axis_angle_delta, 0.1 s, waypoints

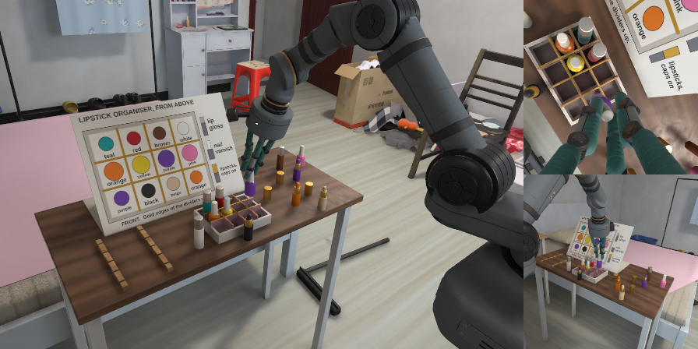R 697 129 896, 29 9 -95, 91 29 31, 19. Base. Camera -10 655 1375, 68 -55 -48, -60 -80 6

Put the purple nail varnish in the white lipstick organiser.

position: -0.2 3.7 -2.0; rotation: 0.15 0.01 0.99 2.4; gripper: 1.1
base: 0.0 0.0 0.0
